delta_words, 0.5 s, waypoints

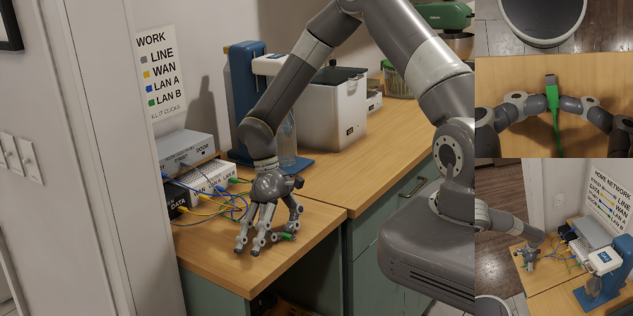R 48 656 1036, 14 95 -27, -73 -9 -68, 12, tips 0 -19 158, 30 124 157, 0 16 161, -30 124 157. Base. Camera 662, -4 38 92, 99 10 0

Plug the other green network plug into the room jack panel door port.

R up 10 tipaway 0 close 12t500506497i500485511m500490496r500485511
